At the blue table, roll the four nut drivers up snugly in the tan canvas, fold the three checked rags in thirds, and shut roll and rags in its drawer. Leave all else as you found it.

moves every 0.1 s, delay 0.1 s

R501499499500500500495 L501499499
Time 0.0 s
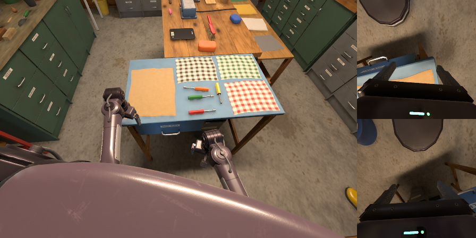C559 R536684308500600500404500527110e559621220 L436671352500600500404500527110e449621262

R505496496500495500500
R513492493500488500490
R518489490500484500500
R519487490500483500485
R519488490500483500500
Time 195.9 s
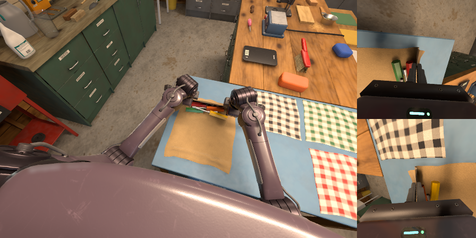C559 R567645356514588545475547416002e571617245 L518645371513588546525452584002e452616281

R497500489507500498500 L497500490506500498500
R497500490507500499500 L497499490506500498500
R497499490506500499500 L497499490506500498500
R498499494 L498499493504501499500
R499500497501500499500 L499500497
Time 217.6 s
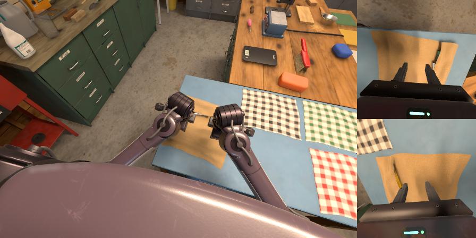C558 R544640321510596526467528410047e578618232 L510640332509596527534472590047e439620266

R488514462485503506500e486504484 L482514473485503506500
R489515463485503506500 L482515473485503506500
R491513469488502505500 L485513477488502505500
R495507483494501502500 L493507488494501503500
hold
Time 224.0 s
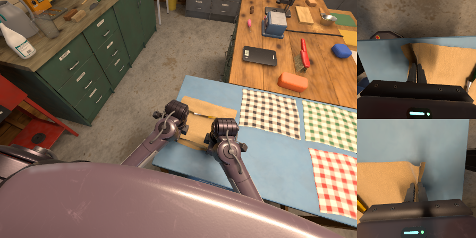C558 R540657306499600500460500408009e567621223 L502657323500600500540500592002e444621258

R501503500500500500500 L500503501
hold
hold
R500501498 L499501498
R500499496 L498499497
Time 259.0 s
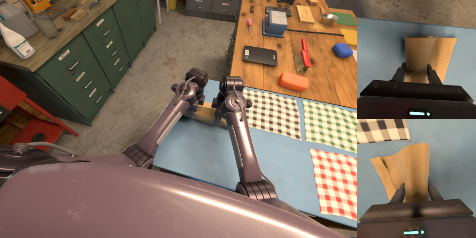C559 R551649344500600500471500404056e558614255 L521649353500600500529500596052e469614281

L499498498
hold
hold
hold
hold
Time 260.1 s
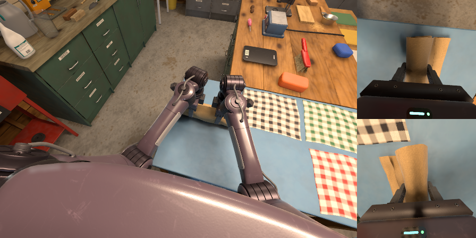C559 R550645343501600503471503404056e559614255 L520645352501600503529497596052e468614280

R498484496504500499500 L499484496503500499500
R498484495503500499500 L499485496503500499500
R499485495503500499497 L498485495504500499500
R499486494504500499500 L498485494504500499508
R498486493504500499500 L498485492503500499500e493502501
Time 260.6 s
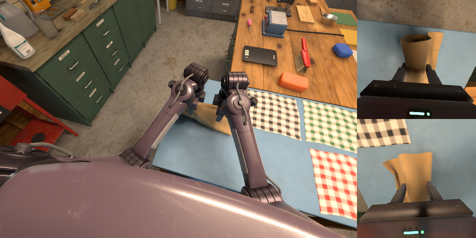C559 R550636341503599510471510405055e561615253 L520636350503599510528489595050e465615279

R497486492504500499500 L497486492503500499500
R498491494502500499497 L498492495502500499500
L499498497501500500497
R500499500500500500497 L500500499
L500499500500500500497
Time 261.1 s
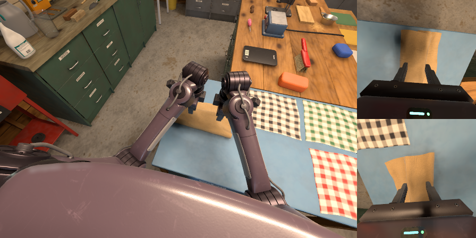C559 R549632339505599514472515405047e563616251 L519632348504599514528485595046e462616278

R500499499500500500497
L499499499500500500497
R500499499500500500497
L500499499500500500497
R499499499500500500497
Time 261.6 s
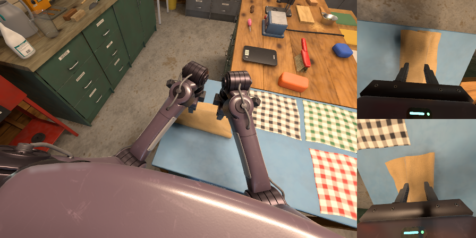C559 R549632339505599514472515405041e563616251 L519632348504599514528485595037e463616279

L500500499500500500497
R500499499500500500497
L499499498500500500497
R500500499501500500497
L500499499500500500497
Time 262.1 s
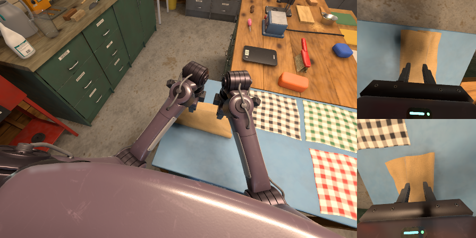C559 R549632339505599514472515405032e563616251 L519632348504599514528485595031e463616278

R499499499500500500497
R499499499 L500499499501500500497
R500500499500500500497
L499500499500500500497
R500499499500500500497
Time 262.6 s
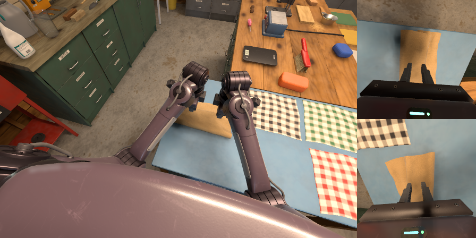C559 R549632339504599514472515405026e563616251 L519632348504599515528485595022e462616278

L500499499500500500497
R500499499500500500497
L500499499500500500497
R499499499500500500497
L499499499500500500497
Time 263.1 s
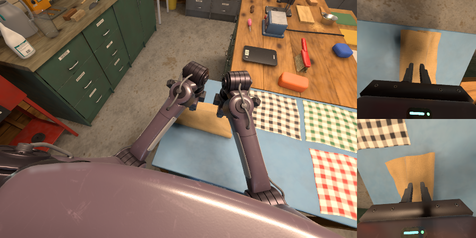C559 R549632339504599514472515405020e563616251 L519632348504599514528485595016e463616279

R500499499500500500497
L500500499500500500497
R500500499500500500497 L500500499
L500499499500500500497
R499499498500500500497
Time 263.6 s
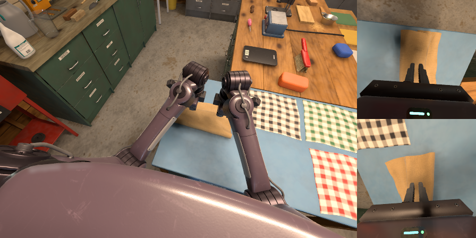C559 R549632339504599514472514405011e563616251 L519632348504599514528485595005e463616279

L500499499500500500497
R500499499501500500497
R500501499500500500517 L499501499500500500522
R499505499498500500500 L499505499498500500500
R499507499497500501540 L498508499497500501540
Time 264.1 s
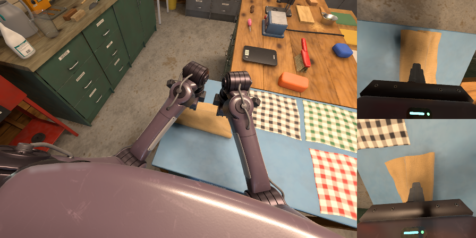C559 R549632339504599514472514405000e563616251 L519632348504599514529485595000e463616279

R499508499496500501540 L498508499497500501540
R499508499496500501540 L498508499496500501540
R499508499497500501538 L499508499496500501540
R499508499497500501540 L499508499497500501540
R499508499497500501531 L498508499497500501540
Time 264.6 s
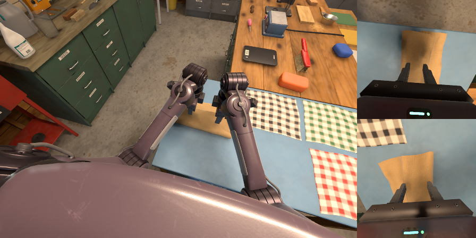C559 R549637339502600506471507404064e561615252 L518637348502600506529493596041e465616278

R499508499496500501539 L498508499496500501540
R499508499496500501500 L498508499496500501540
R499506499497500501500 L499506499497500501533
R499503498
L500500499
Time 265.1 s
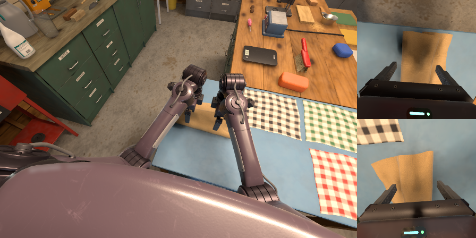C559 R548642339500600500471500404110e559615253 L518642348500600500529500596110e466615278

hold
hold
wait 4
L500499500
hold
hold
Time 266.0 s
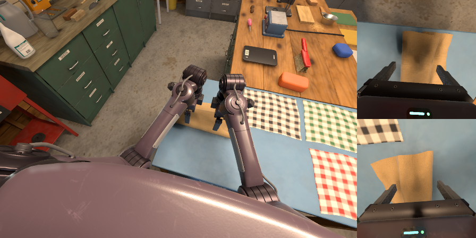C559 R548642339500600500471500404110e559615253 L518642348500600500529500596110e466615279

hold
R500500499 L499500499
R500502499 L499502499
R500504499 L500505499
R500505499 L500505499
R500505499 L500505499
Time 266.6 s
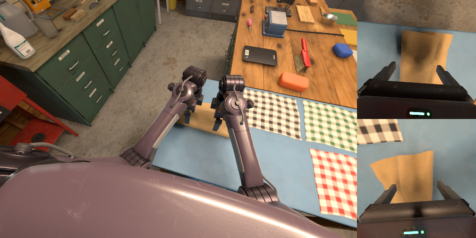C559 R548643339500600500471500404110e559615253 L518643348500600500529500596110e466615279

R500505499 L499505499
R499505499 L499505499
R499505499 L500505499
R500505499 L500505499
R500505499 L500505499
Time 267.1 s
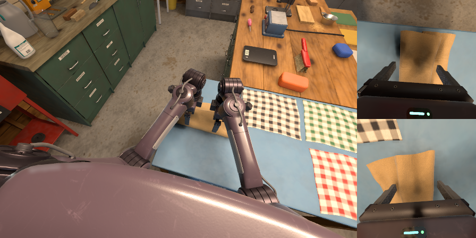C559 R548646339500600500471500404110e558615252 L518646349500600500529500596110e466616278

R500505499 L500505499
R500504499 L500505499
R500504499 L500505499
R499505499 L499504499
R499505499 L499504499
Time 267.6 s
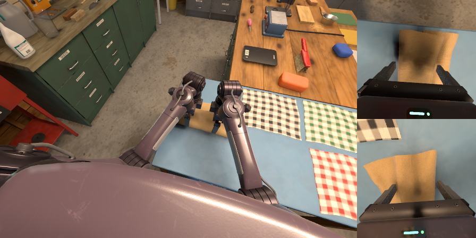C559 R548649339500600500471500404110e558616251 L518650349500600500529500596110e466616277

R500505499 L500505499
R500505499 L500505499
R500505499 L500504500
R500505499 L500505500
R500505499 L500505499
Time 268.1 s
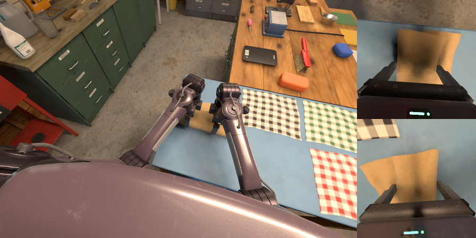C559 R548653339500600500471500404110e558616251 L518653349500600500529500596110e466616277

R500505499 L500505499
R500504499 L500504499
R500504499 L500504499
R500503499 L500503499
hold
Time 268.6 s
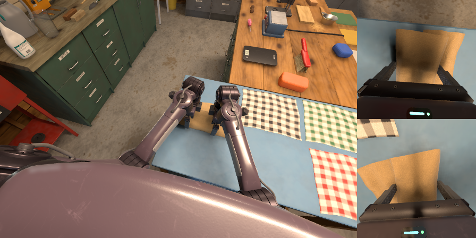C559 R548655339500600500471500404110e557616250 L518655349500600500529500596110e465616276

hold
R499500499500500500494 L499499499500500500494
hold
hold
L500500499
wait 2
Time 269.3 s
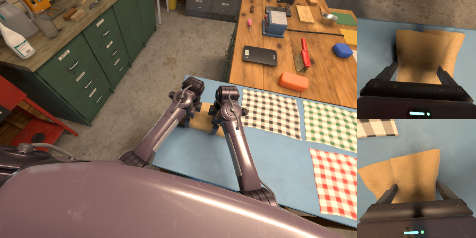C559 R548656339500600500471500404104e557616250 L518656349500600500529500596104e465616276

R500499498500500500494 L500499499500500500494
L499499498
R500500497500500500494 L499499497500500500494
R499500496 L499499496
R499499496500500500494 L499499495500500500494
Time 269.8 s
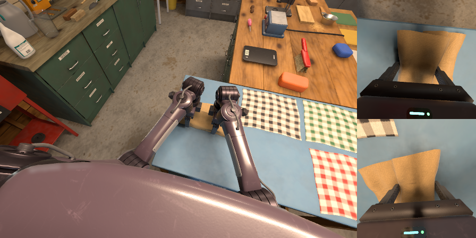C559 R548656339500600500471500404093e557616250 L518656349500600500529500596092e465616276

R499499496 L498500495
R499500496500500500494 L498500496501500500494
R499500496 L499499497
R499499496500500500494 L499499496500500500494
R499499496 L499500496
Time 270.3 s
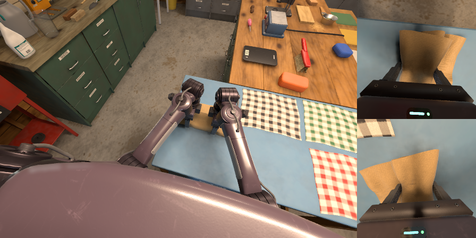C559 R548656337500600500471500404081e558617248 L517656347500600501529500596080e464617275

R499500496500500501494 L498500496500500500494
R499500496 L498499496
R499500496500500500494 L498500496500500500494
R499500496 L499500496
R499500497500500500494 L499500496500500500494
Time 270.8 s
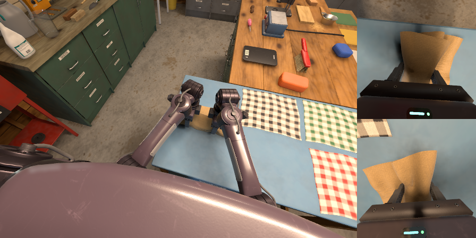C559 R547656335500600500472500404063e557618247 L517656345500600500529500596064e463618273

R499499497 L499499496
R499499496500500500494 L499499496500499500494
R499499496 L498499496
R499500496500500500494 L498500496500500500494
R499500496 L499500496
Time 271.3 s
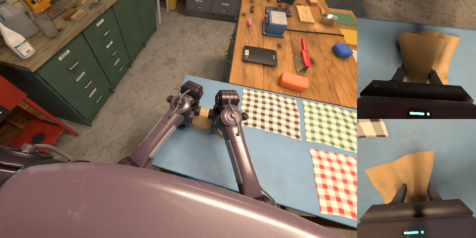C559 R547656334500600500472500404052e557618245 L516655343500600500528500596052e463618272

R499500496500500500494 L499500496500500500494
R499500496 L499500496
R499499496 L499500496500500500497
R499499497 L499499496
R499500497 L499499496
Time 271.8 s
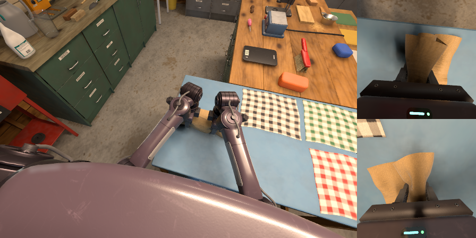C559 R546656333499600500472500404040e558618244 L516656342500600500528500596040e462619271

hold
R500499498
hold
hold
hold
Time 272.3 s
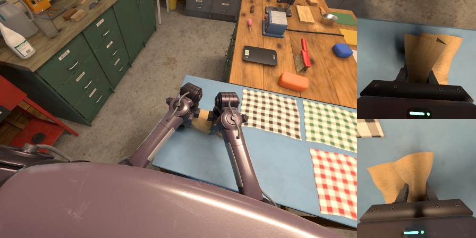C559 R546656332500600500472500404040e558619243 L515656341500600500528500596040e461619270

R500499499500500500494 L500499499500500500494
hold
hold
hold
R499500499500500500497
hold
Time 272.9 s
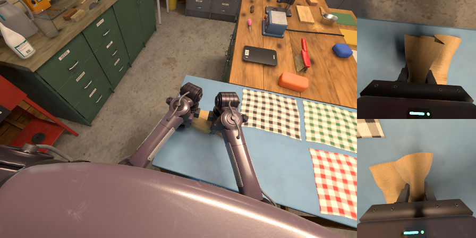C559 R546656332499600500472500404033e558619244 L515656341500600500528500596034e462619270

R500500499500500500495 L499500499500500500494
hold
R500500499
hold
R500500499500500500494 L500500500501499500494
hold
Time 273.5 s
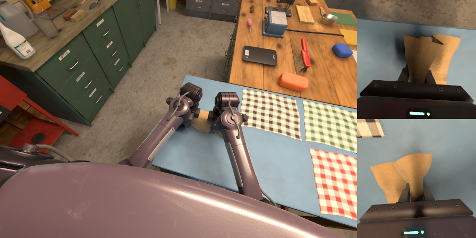C559 R546656332499600500472500404029e558619244 L515656341500600499529501596032e462619270

hold
hold
R499500498500500500494
hold
hold
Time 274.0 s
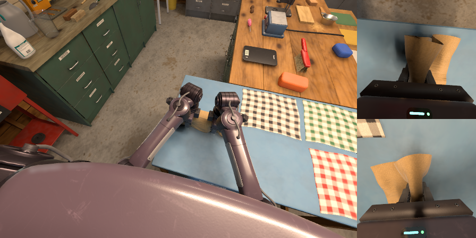C559 R546655332500600501472501404027e558619244 L515656341500600500529500596031e461619270

R500501499
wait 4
R499497498 L499497499
R499494498499501500500 L499493499
R499493497 L500491499500499500504
R499491497 L500490499
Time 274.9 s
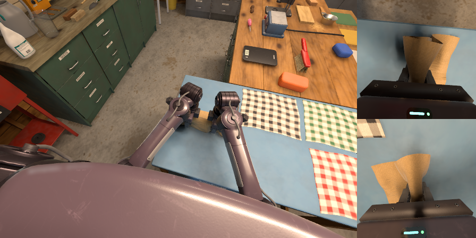C559 R546654332499600500472500404027e558619244 L515655341500600500529500596031e461619270

R499491497 L500490499
R499492497 L500490499501498499500
R499492497499501499500 L500491499
R499492497 L500491499
R499491497500500500500 L500490499
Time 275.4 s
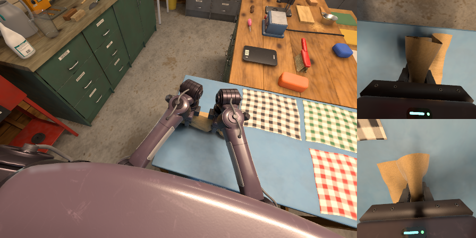C559 R546650331500600500471500404027e558618244 L515651340500600499529501596031e462619270

R499490496501500500500 L500489498502498499500
R499489495502500499500 L500487496503498499500
R498488494503500499500 L499486495504499499500
R498488493503501499500 L499486495504499498500
R498488493503501499500 L499487495504498498500
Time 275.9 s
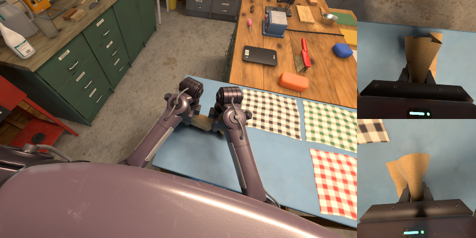C559 R545645330501600503471504404027e560619243 L515645339501600503529497596031e460619270

R498488494503500499500 L499487496504498499500
R498488494503500499500 L499487496504498499500
R497489493503500499500 L498487495504498498500
R497489492503500499500 L498487494505499498500
R498489492503500499500 L499487493505499498500
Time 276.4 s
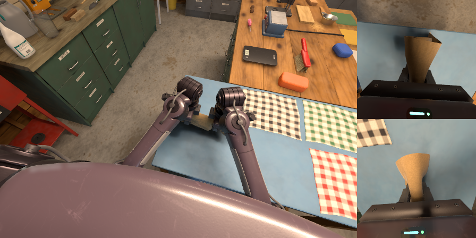C559 R544639327503599510471511405027e563619240 L514639336503600509529490595031e457620268

R498489492504500499504 L498489491504499499504
R497490492504500499500 L497490490503500499500
R497491490504500499500 L497490489503500499500
R496491488 L496491487503500500500
R496492486502501500500 L496492485502501500504
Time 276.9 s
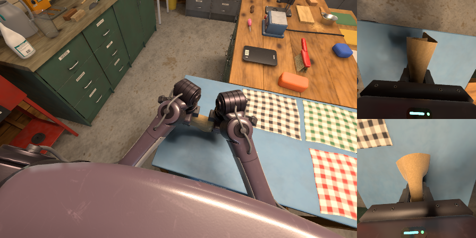C559 R543634322506598517472518406027e567620237 L513633332506598517526482595026e452620266

R496493485502501499500 L496494484502501499500
R495495484 L495495483
R495496484502500500500 L495496482501501500500
R495497484 L496497483502501500500
R495497484501501500500 L496498483
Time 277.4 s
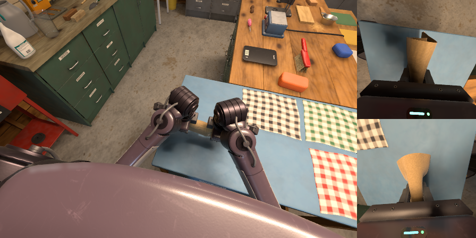C559 R541631314507598520472521406027e571620231 L510631324506598521527478594026e445621263

R495497484502501500500e512498493 L495498483501501500500
R495497484 L495498483501501500500
R495497484501500500500 L496498482502501500500
R495497484502500499500 L496497483
R495497485 L496498484501501499500
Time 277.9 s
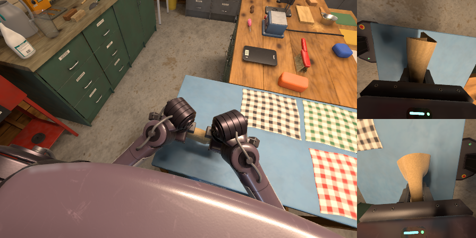C558 R538630306507597523472524407027e577619226 L508630315507597524527475593026e437620260

R497498491 L497499490
L499499496
hold
hold
hold
